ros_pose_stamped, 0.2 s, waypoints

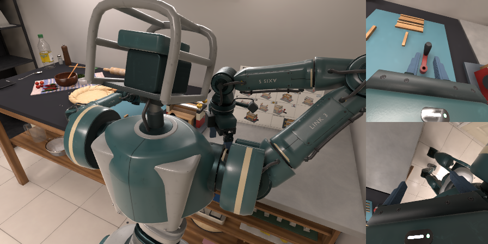R 199 -120 1133, 0 -1 -100, -84 -54 0, 110. L 715 421 965, 88 -16 -45, -18 -98 0, 34. Base. Camera -382 -226 1573, 79 31 -52, 36 -93 0
right_pose: {position: {x: 0.1994, y: -0.1205, z: 1.1330}, orientation: {x: 0.877, y: -0.481, z: 0.000, w: 0.003}}
right_gripper: {position: 0.1100}
left_pose: {position: {x: 0.7146, y: 0.4212, z: 0.9652}, orientation: {x: 0.849, y: -0.080, z: 0.520, w: 0.047}}
left_gripper: {position: 0.0338}
base: {forward: 0.0000, left: 0.0000, turn_left: 0.000}

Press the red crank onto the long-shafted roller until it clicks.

right_pose: {position: {x: 0.1991, y: -0.1204, z: 1.1330}, orientation: {x: 0.877, y: -0.481, z: -0.001, w: 0.002}}
left_pose: {position: {x: 0.7150, y: 0.4213, z: 0.9396}, orientation: {x: 0.850, y: -0.076, z: 0.520, w: 0.044}}
